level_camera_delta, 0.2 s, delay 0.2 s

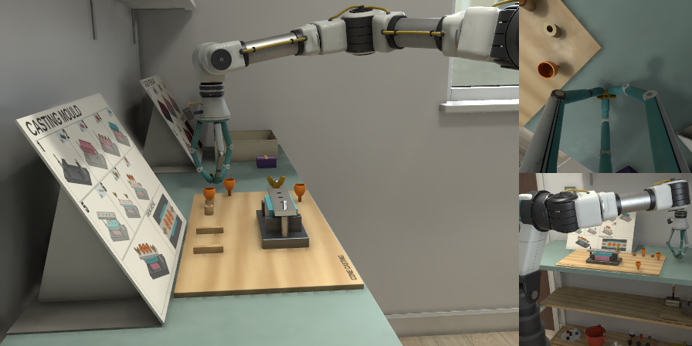R -116 304 1304, 0 100 0, -36 0 93, 11, tips 0 -10 199, 10 6 199, -12 7 199. Base. Camera 334, 0 22 98, 100 2 0

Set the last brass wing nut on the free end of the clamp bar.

R516462453500450500489t500507498i491494496m510496497 B500500500
